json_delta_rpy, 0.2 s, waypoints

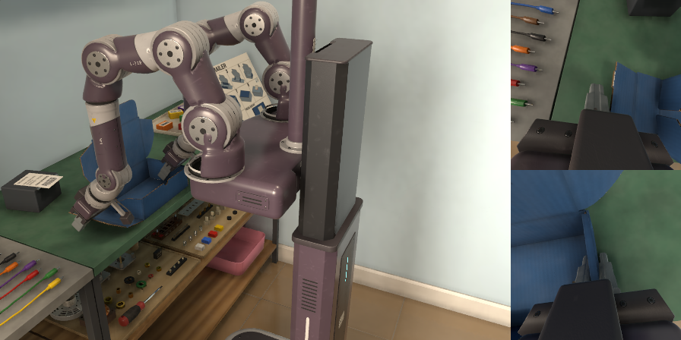R 450 -140 28, 61 -3 -79, 1 -100 4, 15. L 445 241 53, 63 2 -78, 2 -100 -1, 0. Base. Camera -429 987 731, 39 -81 -44, -90 -44 0

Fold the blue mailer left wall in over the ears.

{"right": {"position": {"x": -0.1, "y": -0.1, "z": -6.0}, "rotation": {"roll": -0.1, "pitch": -1.4, "yaw": -0.4}, "grip": 0.13}, "left": {"position": {"x": -0.4, "y": -44.7, "z": 40.0}, "rotation": {"roll": 0.0, "pitch": 0.0, "yaw": -0.7}}, "base": {"forward": 0.0, "left": 0.8, "turn_left": 0.0}}
